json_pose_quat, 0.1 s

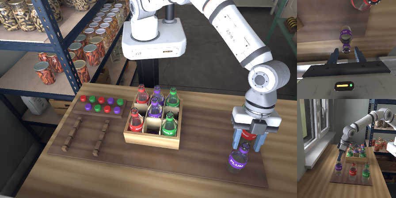R 774 286 162, 29 -6 -95, 21 98 0, 50. Camera 1067 11 702, -69 -1 -73, 4 100 -5
{"arm": {"position": [0.774, 0.286, 0.162], "rotation": [0.151, 0.106, 0.983, -0.016], "gripper": 0.050}}

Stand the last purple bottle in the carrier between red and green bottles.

{"arm": {"position": [0.775, 0.287, 0.152], "rotation": [0.152, 0.106, 0.983, -0.015]}}
